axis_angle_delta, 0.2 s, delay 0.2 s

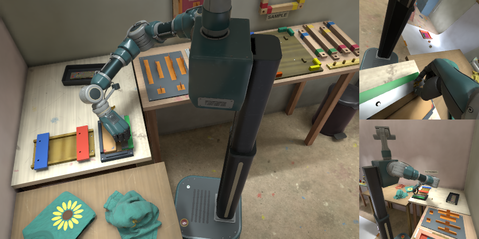R 383 34 65, 0 0 -100, -87 50 0, 4, tips 12 32 124, 16 59 125, 6 43 73, -10 40 65, -21 39 59. Base. Camera 60 687 1005, 9 -63 -77, -99 -12 -1

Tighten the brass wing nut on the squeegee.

position: 0.0 0.0 -0.1; rotation: 0.01 0.01 -1.00 30.5; gripper: 0.0; thumb: 0.4 1.9 -0.6; index: 0.3 -1.6 -0.6; middle: 0.0 0.0 -0.6; ring: 0.0 0.0 -0.5; little: 0.1 0.1 -0.4
base: 0.0 0.0 0.0
